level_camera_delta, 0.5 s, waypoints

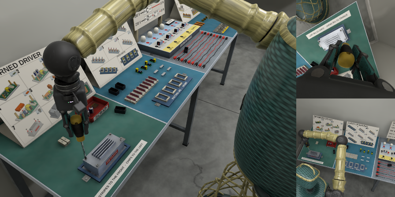R -202 511 497, 0 100 -1, -96 0 -28, 31. Base. Camera 726, 2 62 78, 100 -3 0

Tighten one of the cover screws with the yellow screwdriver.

R500494500500434500495 B500500500
